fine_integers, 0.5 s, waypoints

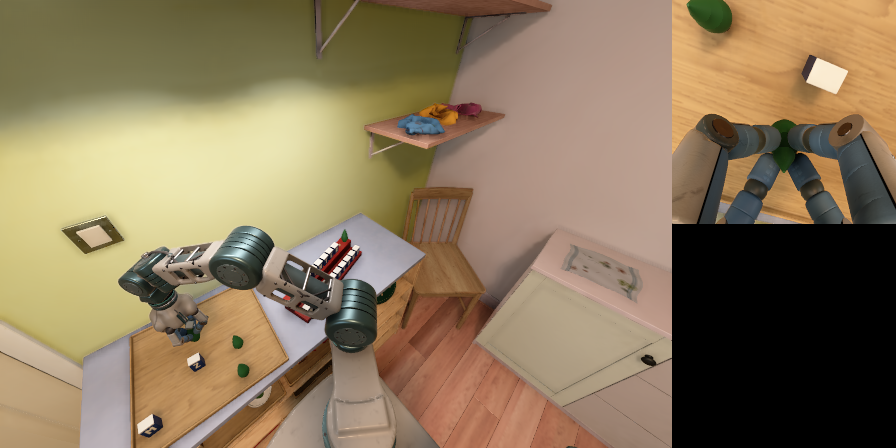R 552 239 897, 0 0 -100, 47 88 0, 15, tips 0 -17 157, 18 0 158, 0 17 157, -18 0 157. Base. Camera 7 109 1580, 61 -50 -62, -64 -77 0
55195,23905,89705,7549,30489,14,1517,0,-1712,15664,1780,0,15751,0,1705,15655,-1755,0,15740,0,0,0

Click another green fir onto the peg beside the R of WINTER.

55570,9463,97006,7436,30522,-1,59,0,-719,15174,-31,0,14795,0,117,14739,140,0,14718,1,0,1
